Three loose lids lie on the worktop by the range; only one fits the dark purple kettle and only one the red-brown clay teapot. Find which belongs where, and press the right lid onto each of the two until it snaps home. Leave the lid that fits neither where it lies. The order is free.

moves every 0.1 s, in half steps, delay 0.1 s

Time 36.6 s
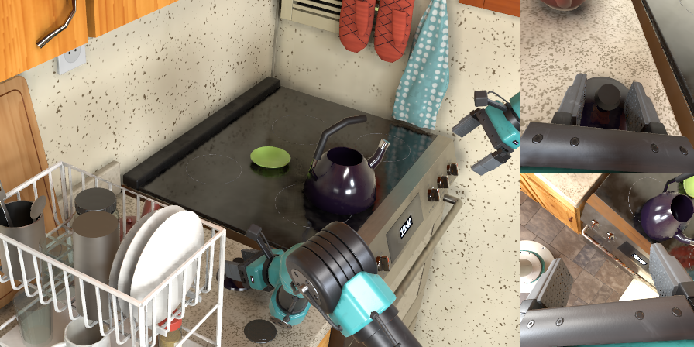C533 R618697585436577510476468592094 L501771575431537561566500575048

L500500500500500500460
L500500500500500500460
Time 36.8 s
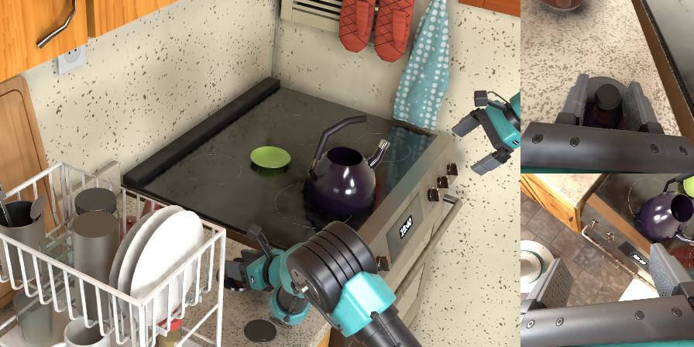C533 R618697585436577510476468592094 L501771575431537561566500575039

L500500500500500500466
hold
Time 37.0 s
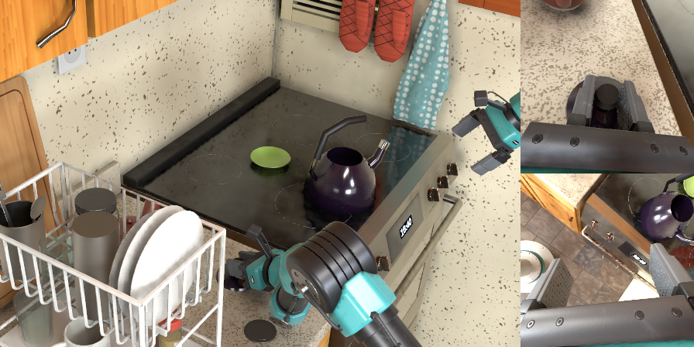C533 R618697585436577510476468592094 L501771575431537561566500575029

hold
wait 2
L505482507
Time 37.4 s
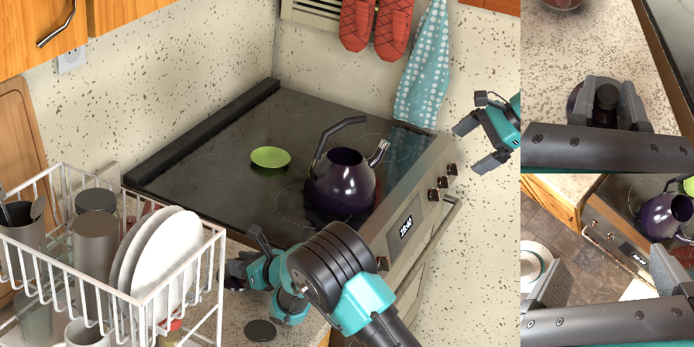C533 R618697585436577510476468592094 L501771575431537561566500575029

L515462515
L527440525500502500500
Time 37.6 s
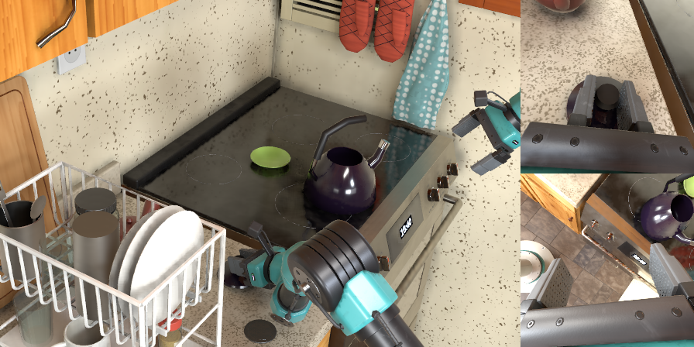C533 R618697585436577510476468592094 L502768576431537562566500575029

L540426534500504500500
L552420545500508500500
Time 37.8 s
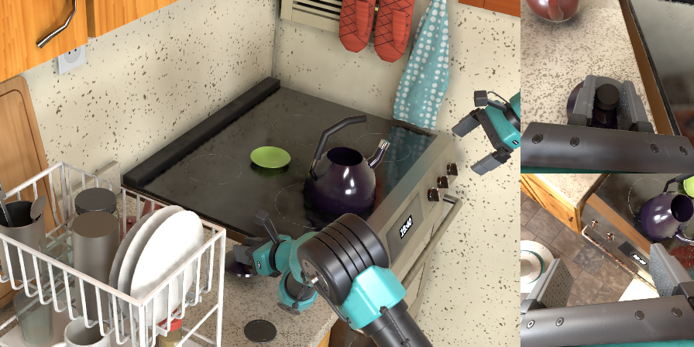C533 R618697585436577510476468592094 L506761579431537562567500574029

L560424552500512500500
L567430556500514500500
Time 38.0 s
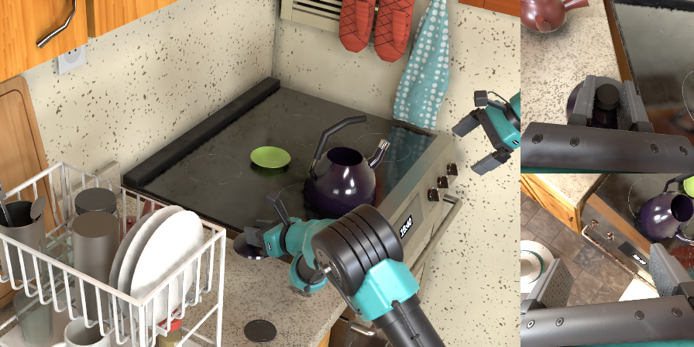C533 R618697585436577510476468592094 L510755583433538564569500573029

L571436561502514501500
L578446565500514500500
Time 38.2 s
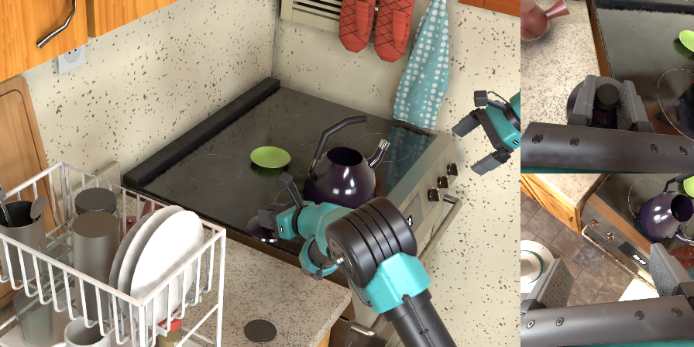C533 R618697585437577510476468592094 L517747589436538567572500569029

L580454566500516500500
L583458569500516500500
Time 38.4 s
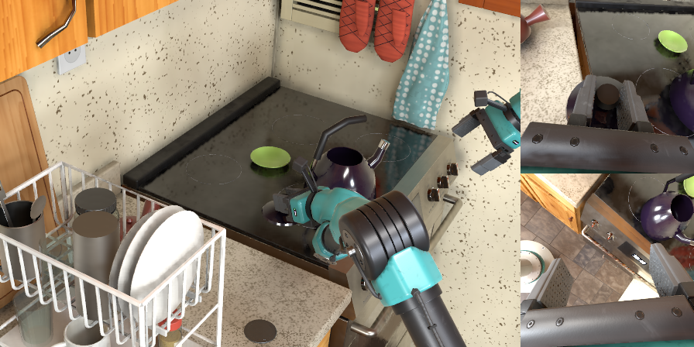C533 R618697585437577510476468592094 L528740598441538571577500564029

L583462569501516498500
L584468570503516499500
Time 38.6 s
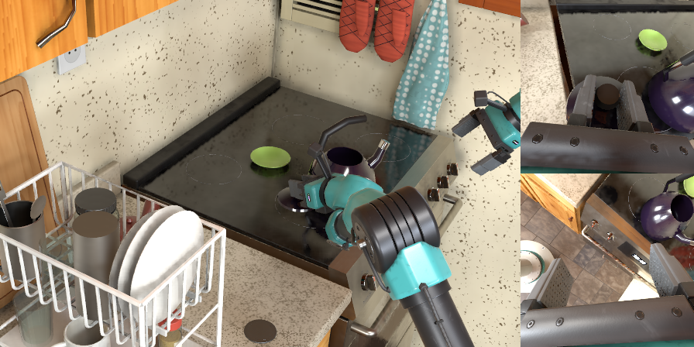C533 R618697585437577510476468592094 L534736604444538574580501560029

L583472569502516501500
L584478575500516500500
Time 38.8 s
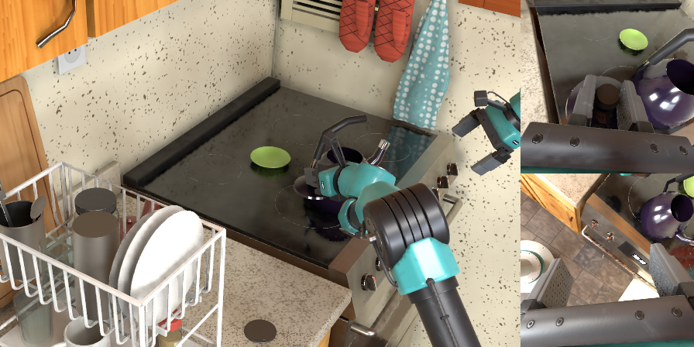C533 R618697585437577510476468592094 L546732614450537578584500554029

L585484577500516500500
L578494578500514500500
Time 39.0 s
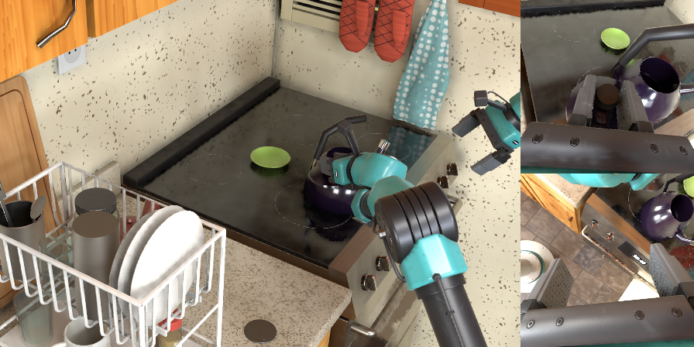C533 R618697585437577510476468592094 L555730622454538581587500549029

L572502577502512501500
L562512569502508501500
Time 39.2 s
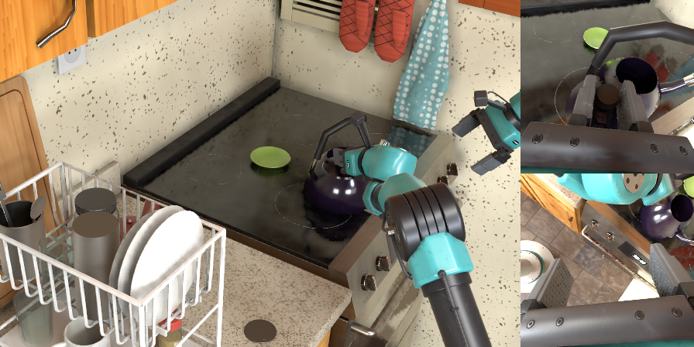C533 R618697585437577510476468592094 L563729631459538583589500545029

L547516556500506500500
L531516543500504500500
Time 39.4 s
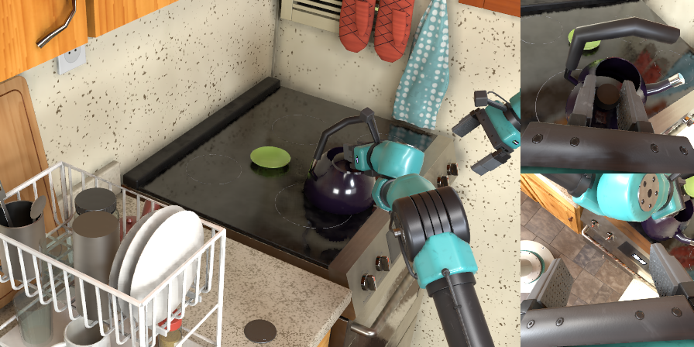C533 R618697585437577510476468592094 L569731638461538584591500542029

L518512529
L510506515
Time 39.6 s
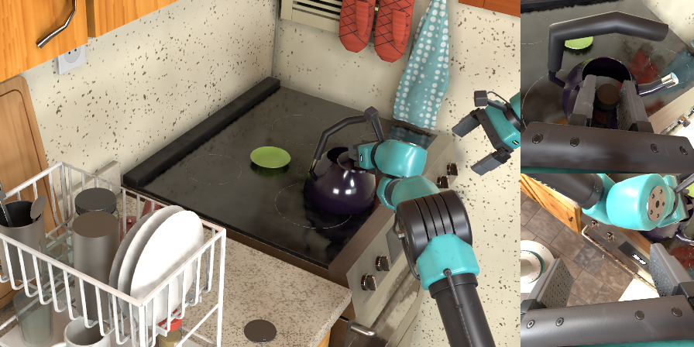C533 R618697585437577510476468592094 L572732642462538584591500541029

hold
hold
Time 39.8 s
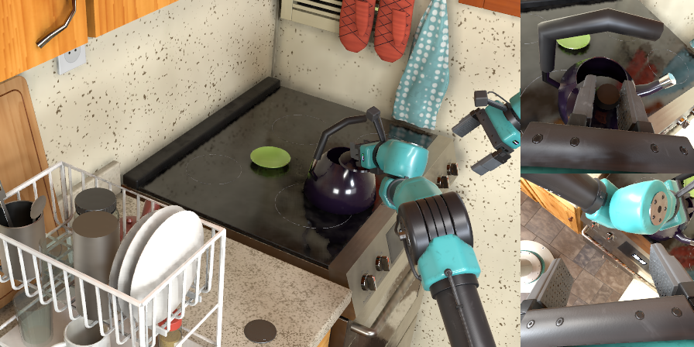C533 R618697585436577510476468592094 L573733643462537585591500541029

hold
L493502512
L487504527
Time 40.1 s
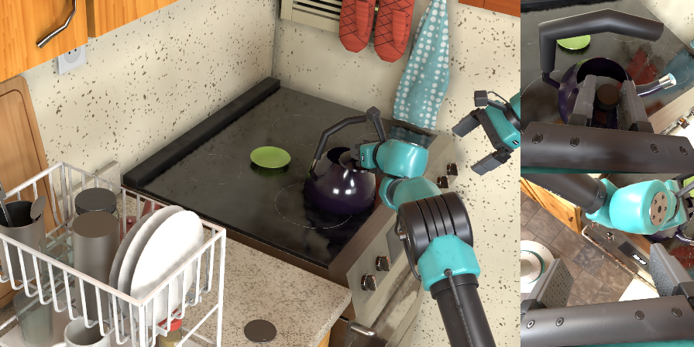C533 R618697585436577510476468592094 L573733643462537585591500541029

L482506540
L479504546
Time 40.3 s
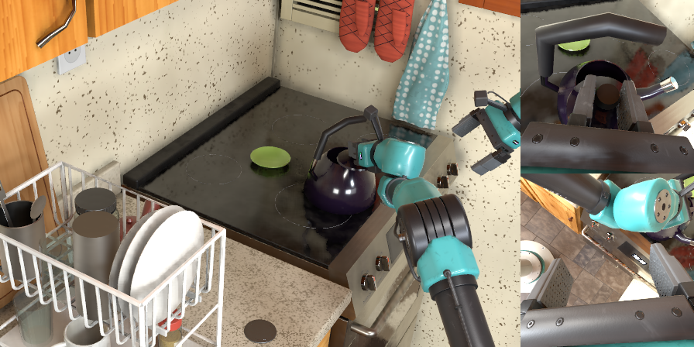C533 R618697585436577510476468592094 L572734646462538584591500541029

L480506544
L483506534
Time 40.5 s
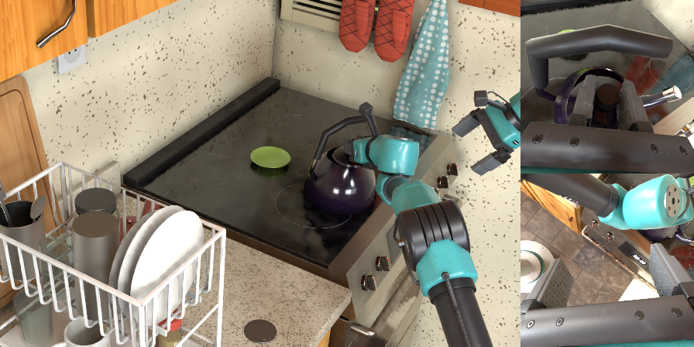C533 R618697585436577510476468592094 L569734651462538584591500541029

L490510522
L493514512
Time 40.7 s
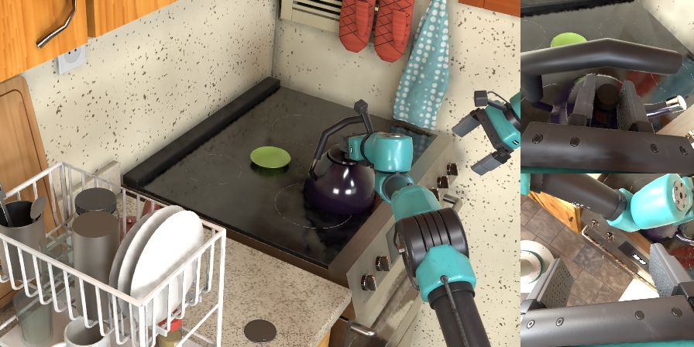C533 R618697585436577510476468592094 L567735655462538584591500541029

L497514505
L499508502
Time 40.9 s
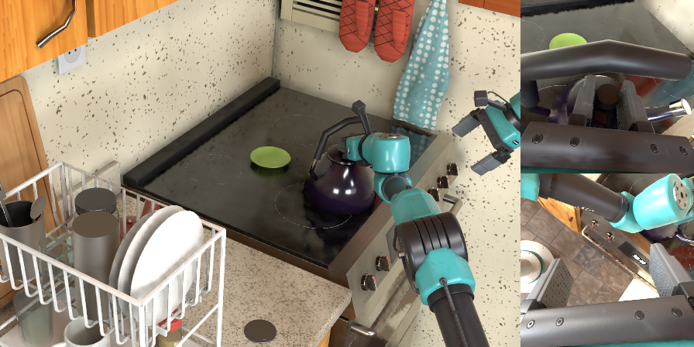C533 R618697585436577510476468592094 L567737656462538584591500541029

hold
L500506500
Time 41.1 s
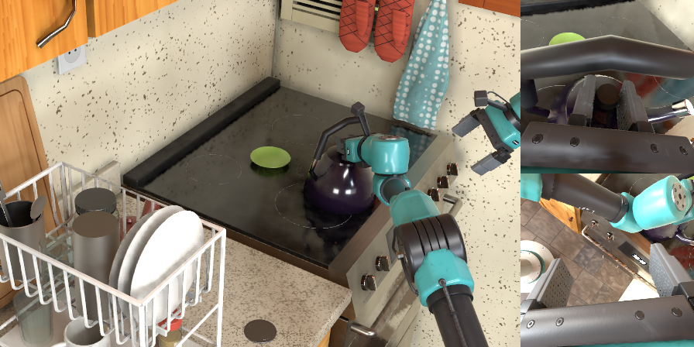C533 R618697585436577510476468592094 L566737657462537584591500541029

hold
hold
L500510500
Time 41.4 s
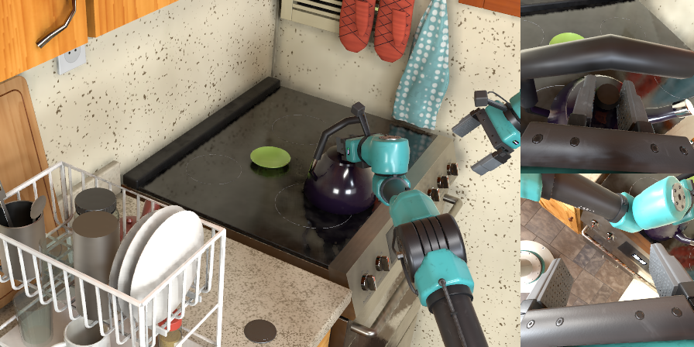C533 R618697585436577510476468592094 L566737657462537585591500541029

L500514500
L500518500
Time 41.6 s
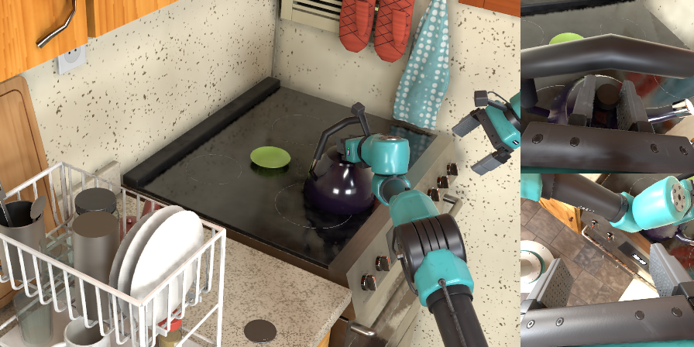C533 R618697585436577510476468592094 L566737657462537585591500541029

L500520500
L500520500
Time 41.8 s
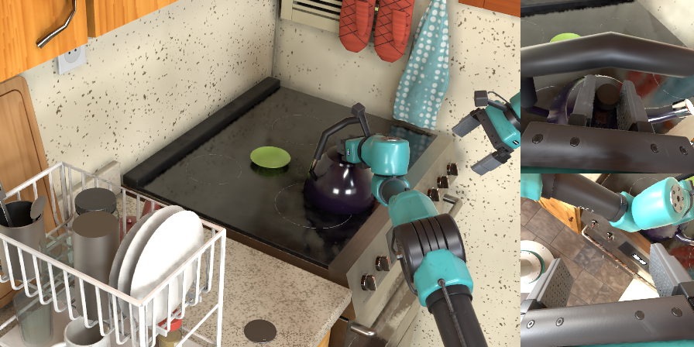C533 R618697585436577510476468592094 L566738657462536585591500541029

hold
hold
L500512500
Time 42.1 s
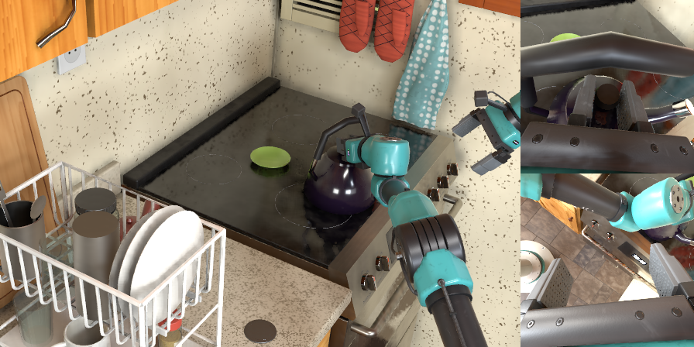C533 R618697585436577510476468592094 L566738657461536585591500541029

L500506500497500498518
L500504500
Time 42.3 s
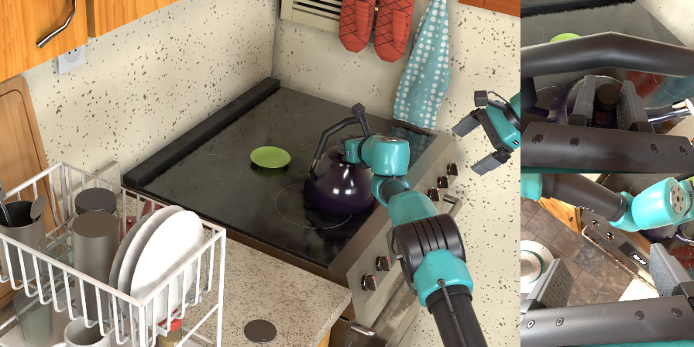C533 R618697585436577510476468592094 L566738657461536585591500541029

hold
hold
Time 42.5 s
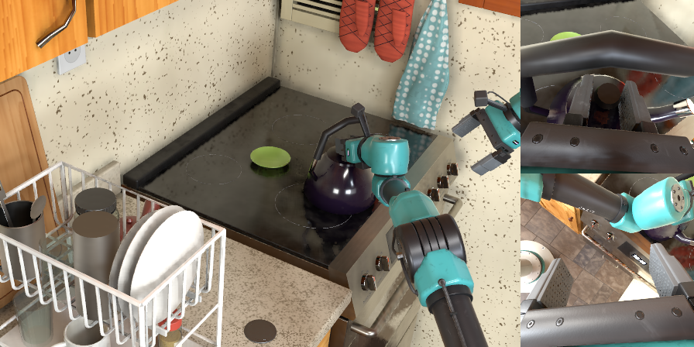C533 R618697585436577510476468592094 L566738657462537584591500541038

hold
hold
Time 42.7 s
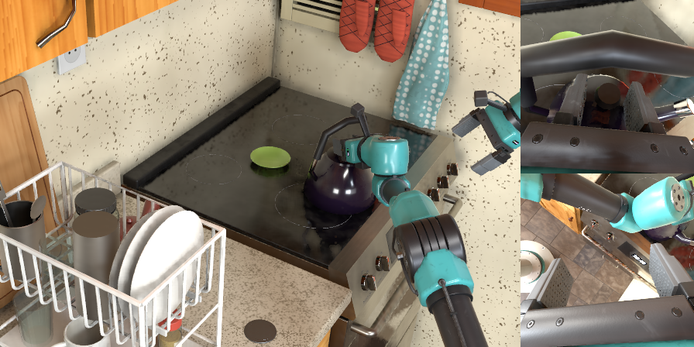C533 R618697585436577510476468592094 L566738657462538584591500541047

L506498485
L514496467
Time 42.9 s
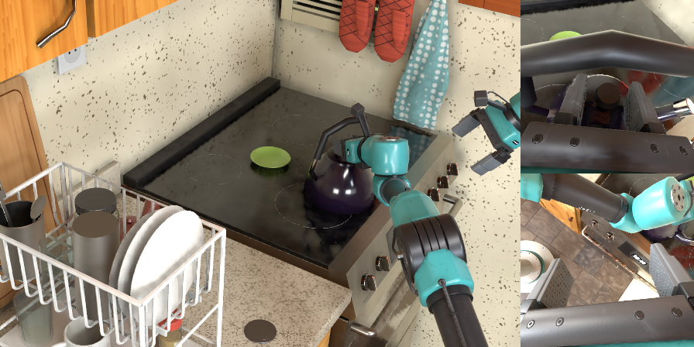C533 R618697585436577510476468592094 L567738656462538584591500541047

L524490445
L533488429
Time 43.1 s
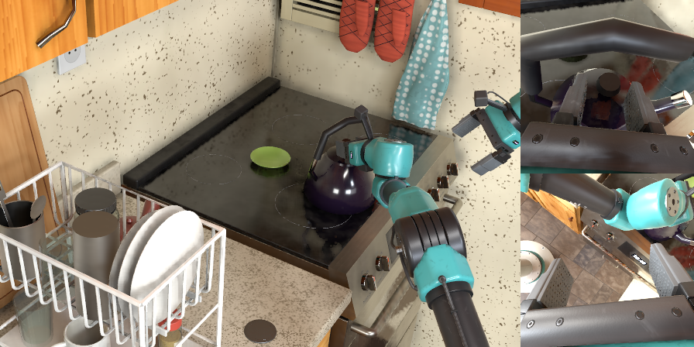C533 R618697585436577510476468592094 L569738652462538584591500542047

L533478420
L536476419
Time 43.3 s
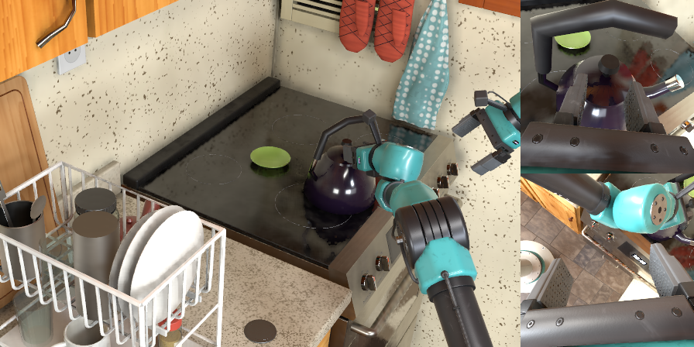C533 R618697585436577510476468592094 L572736644462537584591500541047

L532474431
L524474445
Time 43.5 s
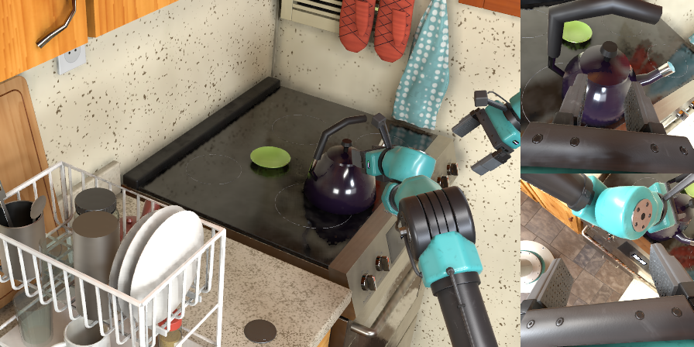C533 R618697585436577510476468592094 L576733635462537585591500541047

L515480460
L512486475
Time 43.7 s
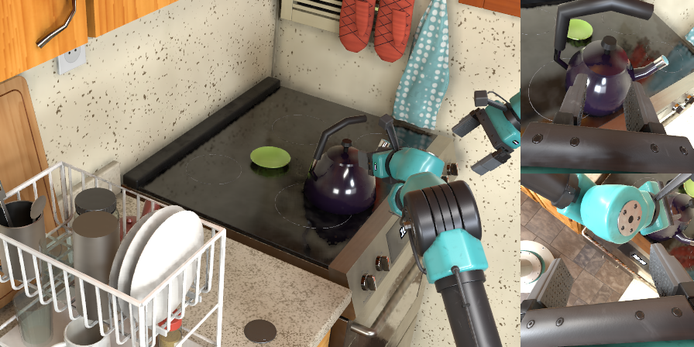C533 R618697585436577510476468592094 L579730630462537585591500541047

L507492488
hold
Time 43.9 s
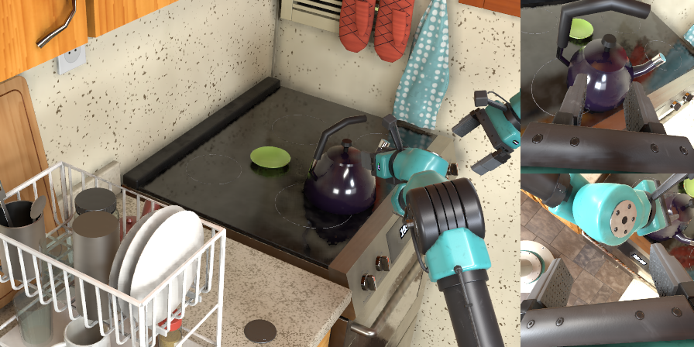C533 R618697585436577510476468592094 L580729627462537585591500541047

hold
L500500500
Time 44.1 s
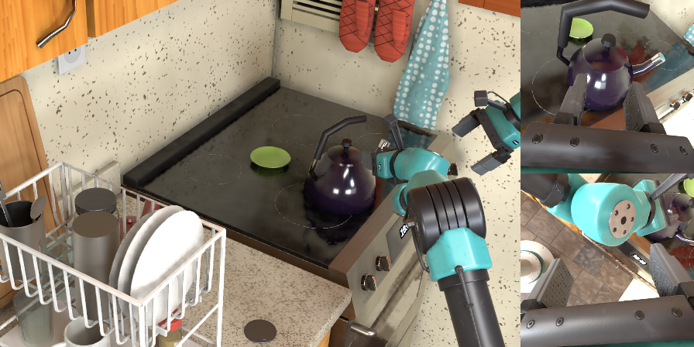C533 R618697585436577510476468592094 L580729627462538584591500541047

hold
hold
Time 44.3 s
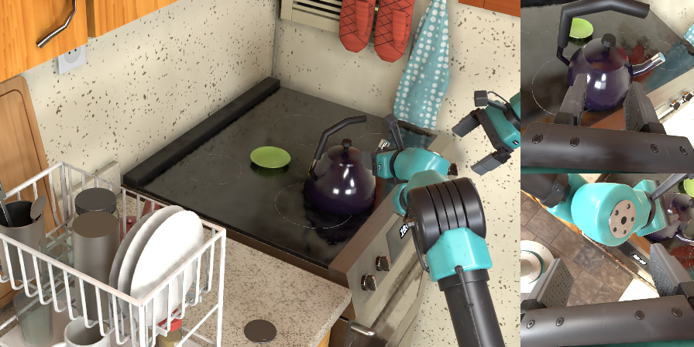C533 R618697585436577510476468592094 L580729627462538584591500541047

hold
hold
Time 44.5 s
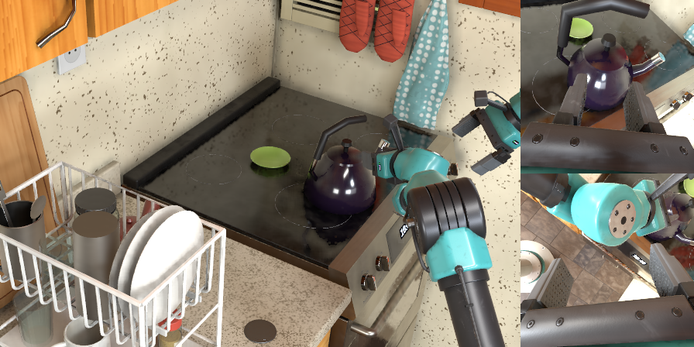C533 R618697585436577510476468592094 L580729627462538584591500541047

hold
hold
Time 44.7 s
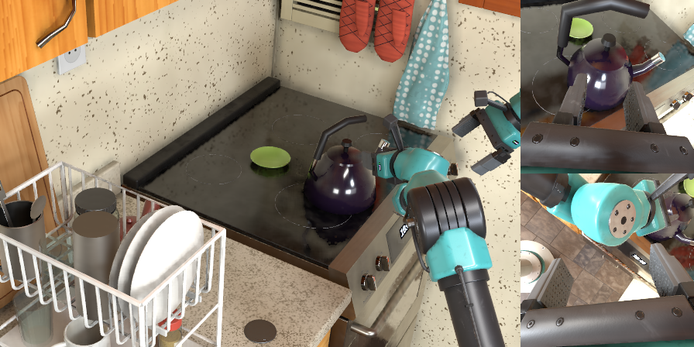C533 R618697585436577510476468592094 L580729627462538584591500541047

done
